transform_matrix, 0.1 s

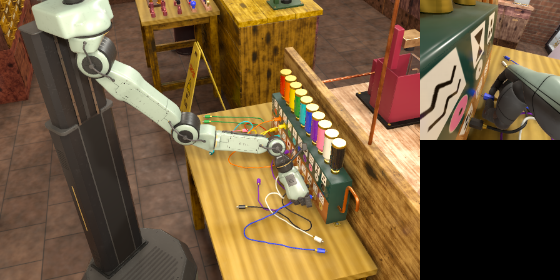R 703 375 32, 17 41 -90, 70 -69 -18, 2, tips 22 40 128, 24 69 130, 8 54 75, -14 52 67. Base. Camera 1251 -811 1331, -52 60 -61, 78 62 -6
matrix: 0.690 0.704 0.170 0.703 0.600 -0.687 0.411 0.375 0.406 -0.181 -0.896 0.032; gripper: 0.002; thumb: 0.022 0.040 0.128; index: 0.024 0.069 0.130; middle: 0.008 0.054 0.075; ring: -0.014 0.052 0.067
base: 0.000 0.000 0.000

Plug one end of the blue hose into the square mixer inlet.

matrix: 0.691 0.702 0.172 0.706 0.598 -0.689 0.409 0.379 0.405 -0.180 -0.896 0.033; gripper: 0.000; thumb: 0.024 0.049 0.125; index: 0.026 0.060 0.126
